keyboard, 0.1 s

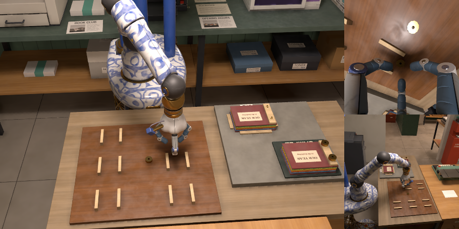R 2 935 904, 0 100 0, -11 0 99, 40, tips 0 -29 133, 24 14 133, -24 14 132. Base. Camera 995, 0 66 75, 100 0 0

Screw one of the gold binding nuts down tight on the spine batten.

> d2 f10 x1
